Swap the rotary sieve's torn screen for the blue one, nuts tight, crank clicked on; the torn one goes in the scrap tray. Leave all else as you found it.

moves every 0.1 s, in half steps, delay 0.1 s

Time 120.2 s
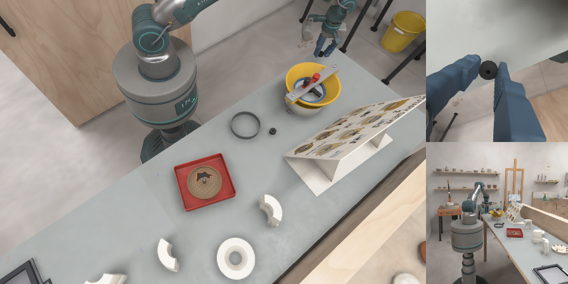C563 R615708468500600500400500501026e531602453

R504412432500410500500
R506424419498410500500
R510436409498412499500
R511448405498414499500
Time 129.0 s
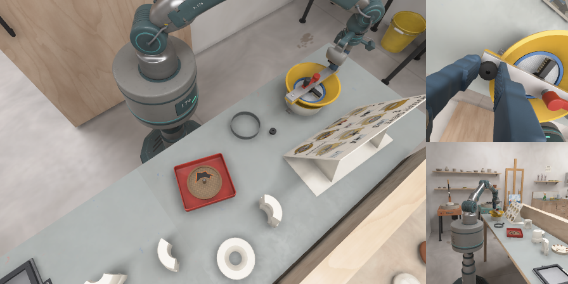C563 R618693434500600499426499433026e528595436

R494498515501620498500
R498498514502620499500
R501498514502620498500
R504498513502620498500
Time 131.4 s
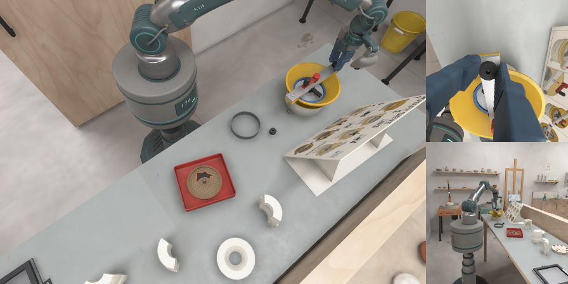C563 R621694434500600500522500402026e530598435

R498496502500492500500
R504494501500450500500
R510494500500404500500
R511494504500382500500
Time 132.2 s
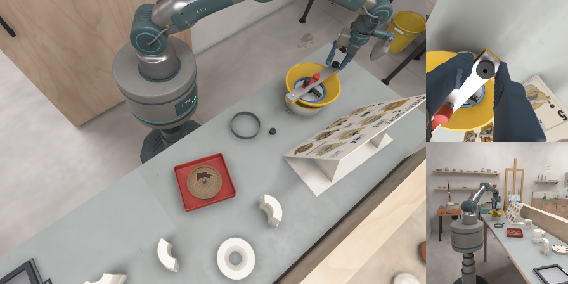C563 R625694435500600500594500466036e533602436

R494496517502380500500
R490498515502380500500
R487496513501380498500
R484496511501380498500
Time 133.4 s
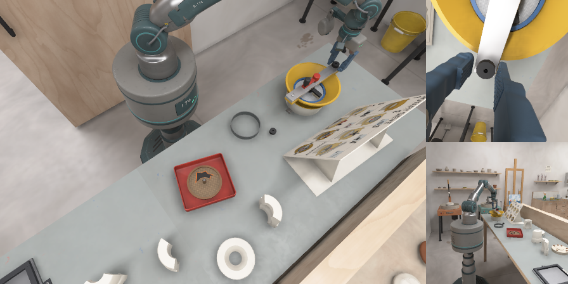C563 R618693440500600500430500571036e528595438

R492498484499380498500
R496496482499380498500
R498496482500378500500
R505498486498378500500
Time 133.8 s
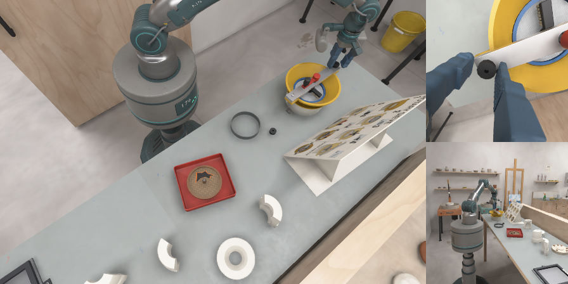C563 R617693436500600500401500490036e527593437

R509500491498388499464
R505498496500430500500
hold
hold
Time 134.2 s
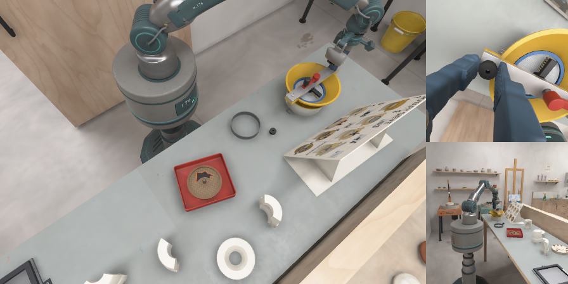C563 R618694434499600500435500424027e529596436

R497498500500500497500
R497498500500500497500
hold
hold
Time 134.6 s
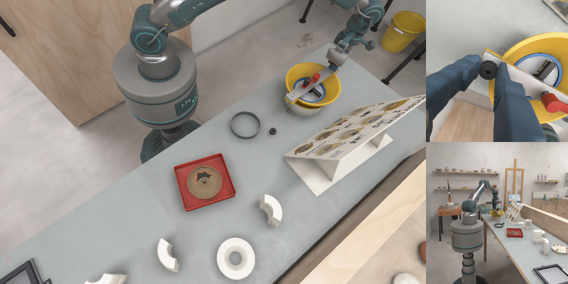C563 R618694434500600500436499423026e529596436

R494498502502550499500
R491498508502600499500
R492498512501620499500
R495498513501620498500
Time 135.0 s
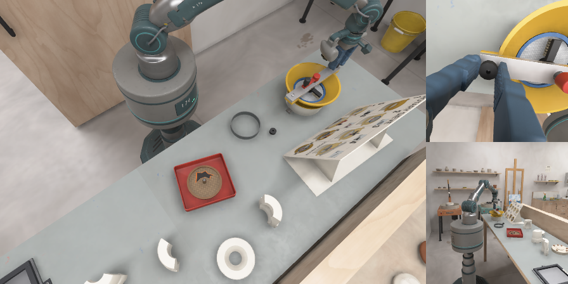C563 R617694436500600500408499461026e528595436

R498498514501620498500
R501498512500620498500
R504498511502620500500
R506498510502620499500
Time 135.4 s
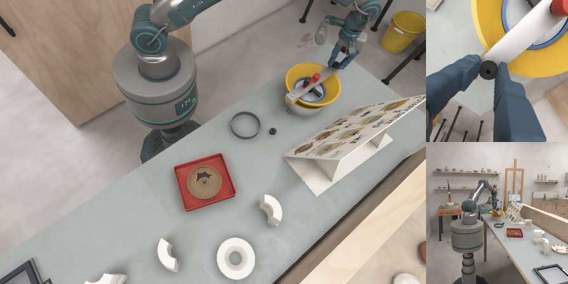C563 R618694438499600499412500548026e528595438

R507498507502620499500
R509498505501620499500
R510498503501620498500
R510498501500620500500
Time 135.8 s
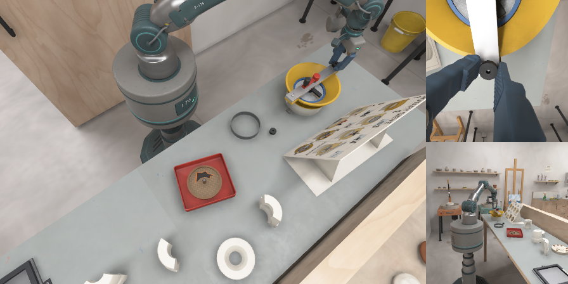C563 R620694440499600500482500598026e530597438

R510498497500620500500
R509498494500620498500
R507498491499620498500
R506498488500620500500
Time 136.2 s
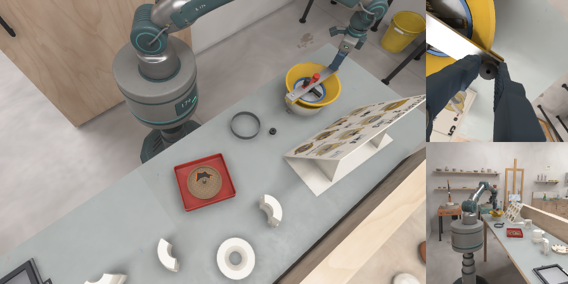C563 R623694439499600500566500575026e531600438

R504498487500620500500
R501498487498620499500
R498498487498620499500
R495498486500622500500
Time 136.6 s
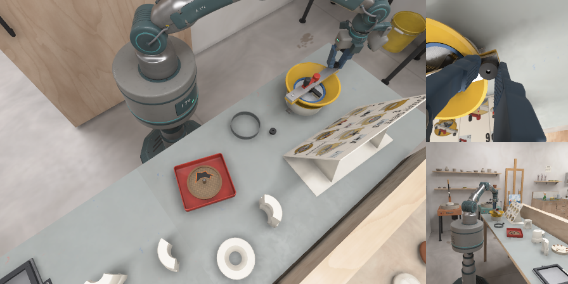C563 R624694437500600501600500496026e532601437

R492498487500622502500
R489498489501620502500
R487498492501620502500
R487498494501612501510
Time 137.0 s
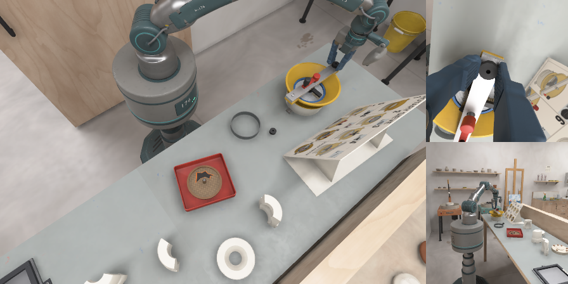C563 R622694434501600500559500419026e531600436

R490498497502570501500
R494498498501526503500
hold
R498496502500490500500
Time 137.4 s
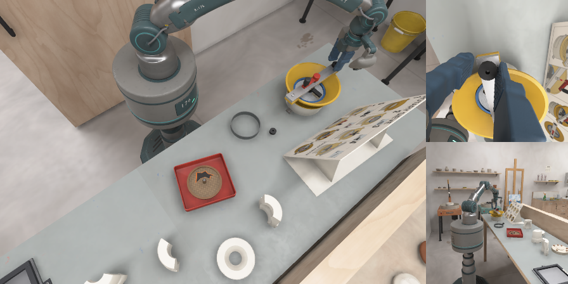C563 R621694433500600500519500402036e530599435

R502494500500450498500
R508492500500406500500
R511494504500384500500
R510498511500378500500
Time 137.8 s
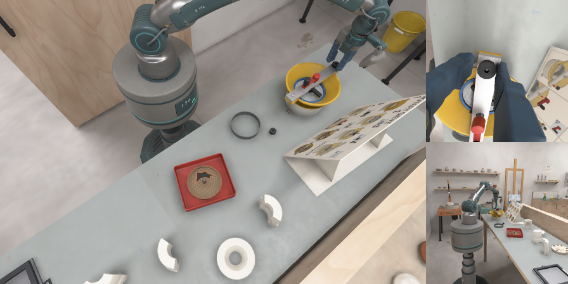C563 R623693434500600500562500421036e531600435

R505498515500378500500
R501496516501380497500
R497496516501380497500
R494496515500380498500
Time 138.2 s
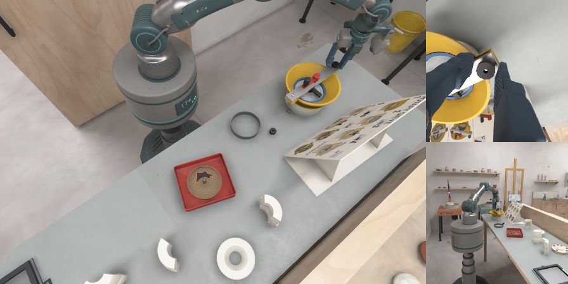C563 R625694437500600500600500499036e533603437

R490496515500380500500
R487496515500380500500
R484496511500380500500
R483496509500380500500
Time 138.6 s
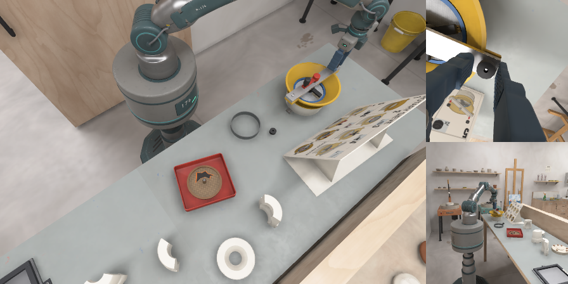C563 R623694440500600500563500578036e532601438

R480498506500380500500
R479498501500380500500
R479496497500380500500
R481496492500380500500
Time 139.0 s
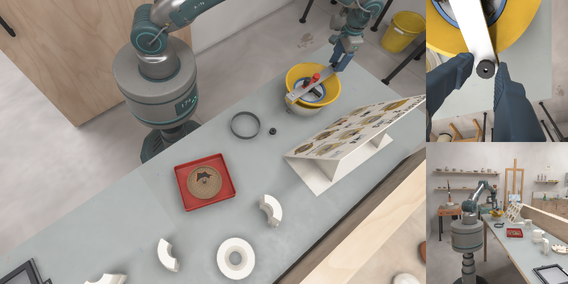C563 R620694441500600500478500598036e530597439

R482496490500380500500
R485498486500380500500
R488498486500380500500
R492496484500380500500
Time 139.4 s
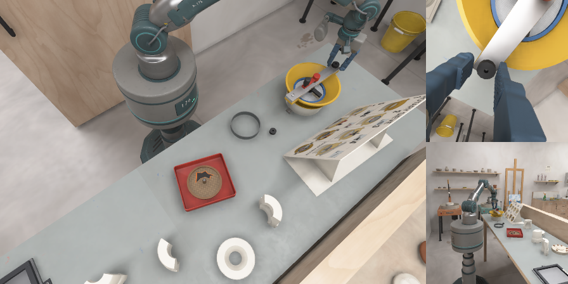C563 R617694439500600500410500544036e528594438

R496496482499380498500
R500496482498380498500
R504498484498380500500
R508500490500388500464
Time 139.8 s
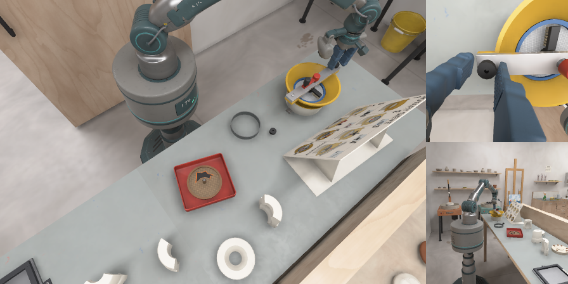C563 R617693435500600500410500457036e527594436

R506500494500428500500
hold
hold
hold
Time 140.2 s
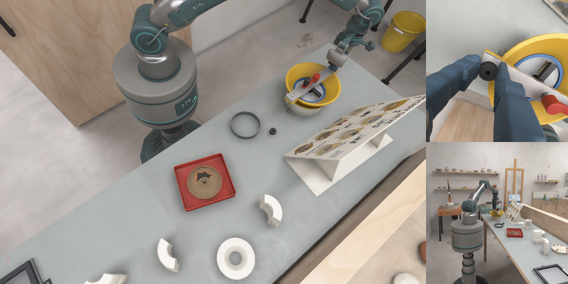C563 R619694434500600500436500423026e529596436

hold
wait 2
R493494504500550500500
R489496509500600500500
R491496513500620500500
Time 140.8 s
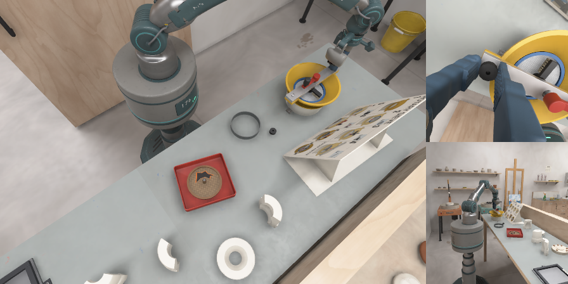C563 R618694434500600500426500433026e529595436

R494496515500620500500
R498496514500620500500
R499496514502620500500
R504496513502620500500
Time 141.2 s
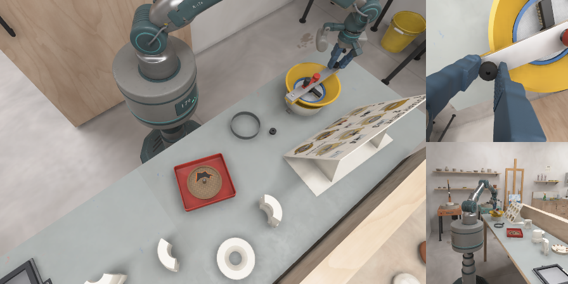C563 R617694437500600499401500516026e528595437

R507496512502620499500
R509496509502620499500
R510496506501620499500
R511494504501620498500
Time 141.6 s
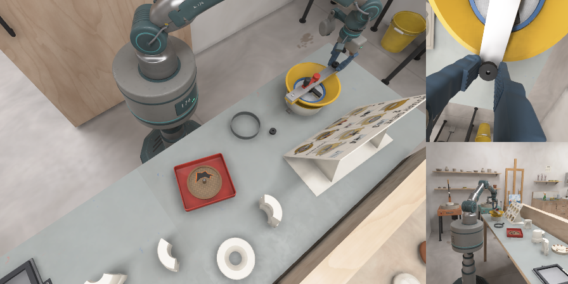C563 R619694439499600500451500587026e529596438

R512494501501620498500
R512494497500620498500
R511494494500620500500
R510494492500620500500
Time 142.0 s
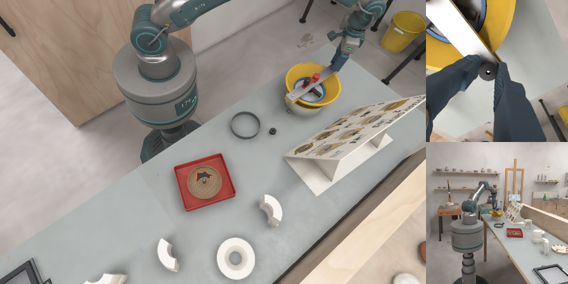C563 R622694440499600500538500593026e531599438

R507494490499620498500
R505494486499620499500
R501494485498620499500
R498494485498620499500
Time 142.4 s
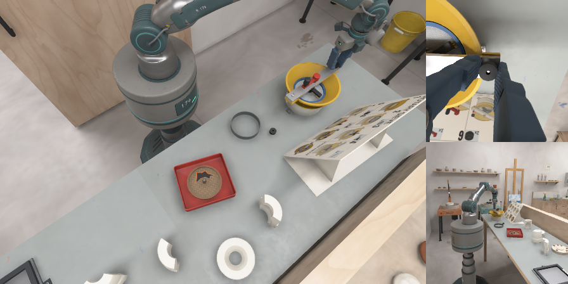C563 R624694438499600501596500528026e532602437

R495494486498620500500
R491494485500620500500
R488494488500620500500
R486496490498620501500
